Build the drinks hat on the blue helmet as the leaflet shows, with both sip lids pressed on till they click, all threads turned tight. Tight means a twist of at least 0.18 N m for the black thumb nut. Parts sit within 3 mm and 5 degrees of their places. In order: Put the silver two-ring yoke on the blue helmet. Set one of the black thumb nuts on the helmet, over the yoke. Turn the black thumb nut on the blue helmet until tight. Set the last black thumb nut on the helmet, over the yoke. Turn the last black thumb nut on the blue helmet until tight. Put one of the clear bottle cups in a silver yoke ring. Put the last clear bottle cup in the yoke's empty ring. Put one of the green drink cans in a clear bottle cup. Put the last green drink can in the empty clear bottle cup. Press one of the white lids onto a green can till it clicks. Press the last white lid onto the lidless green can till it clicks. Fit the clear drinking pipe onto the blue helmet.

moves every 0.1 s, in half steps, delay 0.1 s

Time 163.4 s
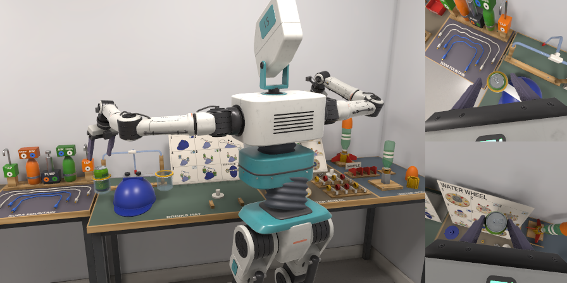C515 R624593727483586548594499535065e678564639 L364617629469590530569500572084e424564545

R385502457500474500500
R385502454500474500500
R386502451501472502500
R387504450501472502500
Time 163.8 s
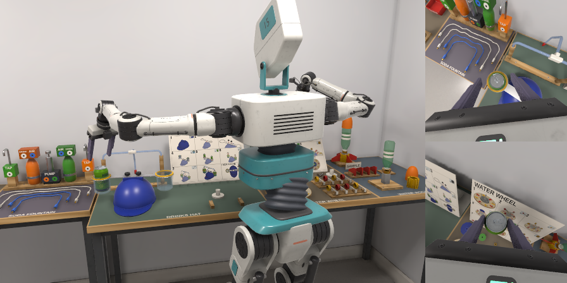C515 R598594718473586543585500553065e671566647 L364617629469590530569500572084e424565545

R389506446500472500500
R392506443498472501500e453508541
R392506440498472501500e446504541
R394506436500472500500e445506540
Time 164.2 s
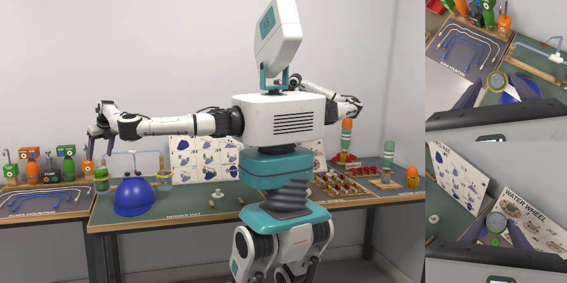C515 R574595706465586537572500570065e661569656 L364618629469590530569500572084e424565546

R395508433500472500500
R398508434501474502500 L500502500499500498500
R400506430501474502500
R402508426498472501500 L500498500500500500500
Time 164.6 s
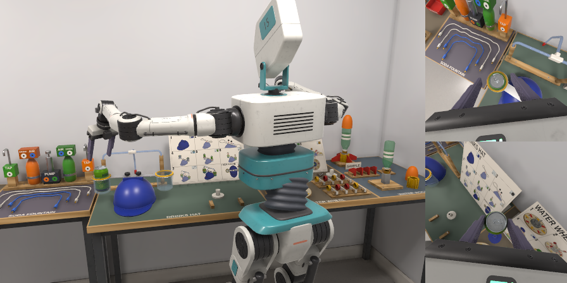C515 R550597692458586529556500583065e647570665 L364618629470591529569500572084e424565546

R406510424498472501500
R407510423500474500500
R408508420500474500500
R411508418501472502500
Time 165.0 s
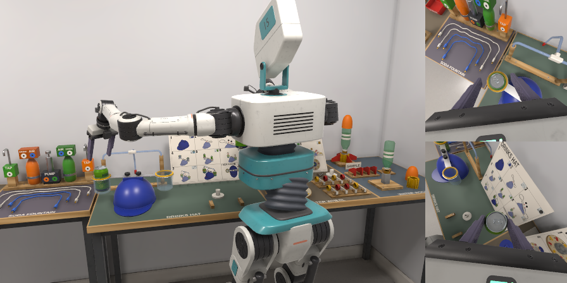C515 R529600675453586519538500593065e629572671 L364617629470591529569500572084e424565546

R414508415499472503500
R415510413498474501500
R417508411500474500500
R418510410501474502500
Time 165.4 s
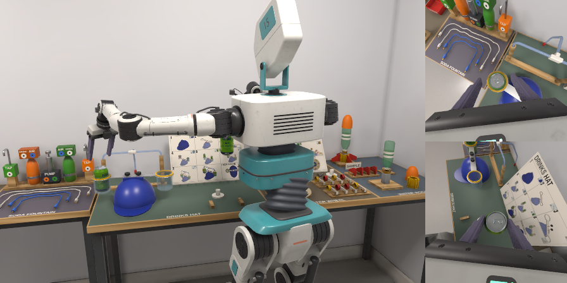C515 R510602657450586509518500598065e609573673 L364617629470591529569500572084e424565546

R424508411499476503500
R430508414498476501500
R446506430500480500500
R461504449501488502500
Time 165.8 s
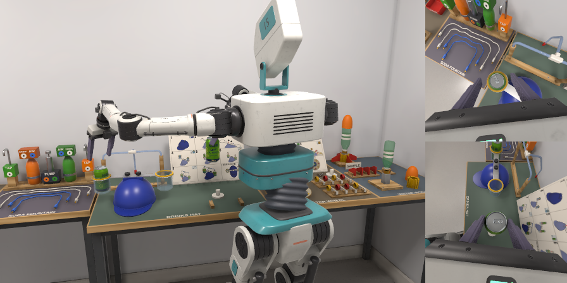C515 R493605637449586499499500600065e590573669 L364617629470591529569500572084e424565546

R481500475499494503500
hold
hold
hold
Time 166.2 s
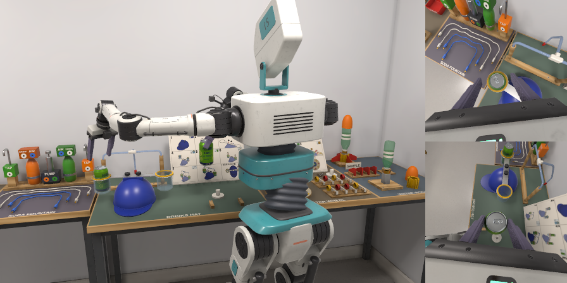C515 R487606630449586496493500600065e584573667 L364617629470591529569500572084e424565546

B499500501
B495500507
B486500518
B475499531
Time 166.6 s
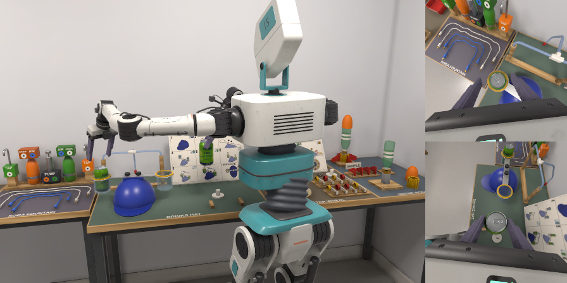C515 R487606629449586496492500600065e584573667 L364618627470591529569500573084e425565544

R500496493 L500498493 B466499543
L500498493 B458498553
R501498497 L499498496 B451497562
B446497569
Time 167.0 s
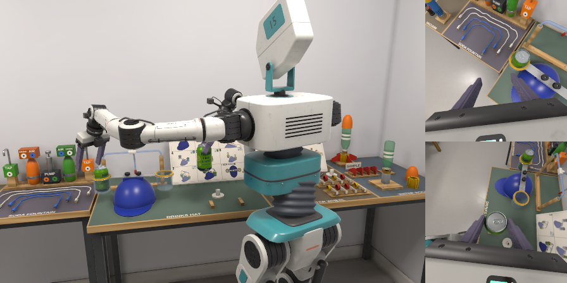C515 R485606607450586489480500598065e576573656 L363618589466591525559500581084e434565515

R502496496 L502496496 B443496573
B442496574
B443496574
B445496571
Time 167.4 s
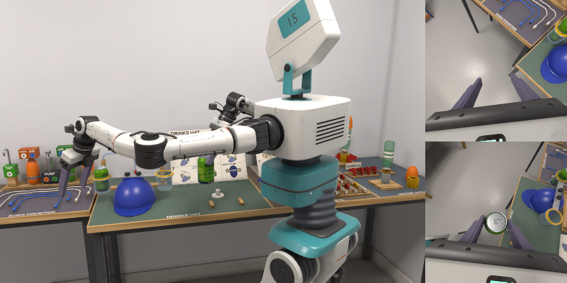C515 R489606566453586479459500591065e567573635 L374618522462591517540500592084e459565466

B448496566
B454497559
B462498550
L498502504 B470499540
